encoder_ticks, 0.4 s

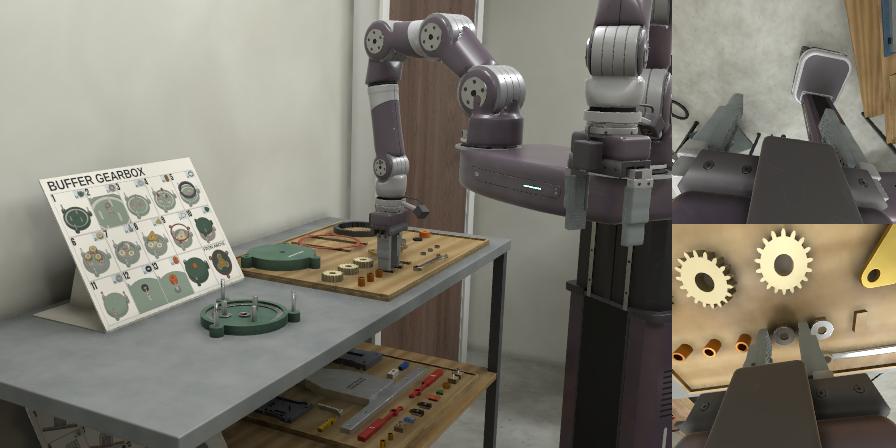R joints 72 48 32 111 -1 -10 -17, 143 -440 30, 0 1 -100, -81 -59 0, 34. L joints 39 0 20 133 0 27 -39, 247 339 274, 0 0 -100, 0 -100 0, 94. Torso joints 863. Base. Camera 980 1118 483, -40 -89 -20, -91 41 1
2865,2592,2415,3306,2042,1931,1854,34,2493,2046,2278,3559,2048,2357,1603,94,863,0,0,2048

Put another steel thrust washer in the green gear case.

2865,2599,2417,3300,2042,1925,1853,34,2493,2046,2278,3559,2048,2357,1603,94,863,0,0,2048
